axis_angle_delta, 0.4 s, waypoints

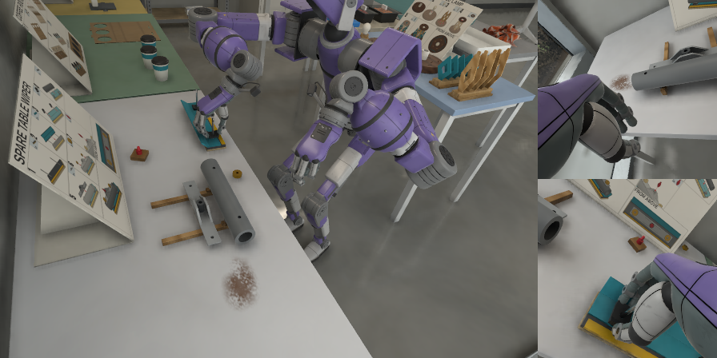R 510 -88 821, 0 0 -100, 95 -31 0, 27, tips 15 24 124, 24 65 126, 6 66 125, -10 43 55. L 500 272 903, 0 -1 -100, -96 -27 0, 18, tips 15 -30 124, 24 -63 126, 6 -63 126, -10 -40 66. Base. Camera 1017 644 1428, -55 -51 -66, -74 66 11

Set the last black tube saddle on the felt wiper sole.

right position: 0.0 0.0 -0.5; rotation: 0.69 -0.72 -0.12 0.1; gripper: 1.2; thumb: 0.1 1.3 -0.3; index: -0.1 -0.7 -0.2; middle: 0.0 -0.6 -0.2; ring: 0.0 0.0 0.0
left position: 0.1 -0.1 0.0; rotation: -0.01 -0.02 -1.00 0.5; gripper: 2.2; thumb: 0.0 0.3 0.0; index: 0.0 -0.3 0.0; middle: 0.0 -0.3 0.0; ring: 0.0 0.1 -0.1
base: 0.0 0.0 0.0
